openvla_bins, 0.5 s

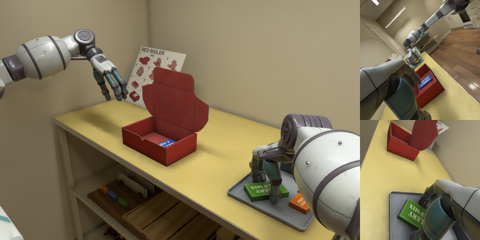R 240 188 831, 6 91 41, -20 -39 90, 74, tips 22 11 153, 30 105 155, 6 106 154. L -257 -94 1152, 28 91 29, -65 -4 76, 77, tips 22 -9 153, 30 -106 155, 6 -107 154. Base. Camera 1377, 0 -92 -40

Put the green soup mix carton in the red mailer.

128 129 129 128 128 128 134 128 133 128 128 124 128 128 123 128 128 128 128 128 128 128 165 128 128 128 128 128 128 128 128 128 128 128 128
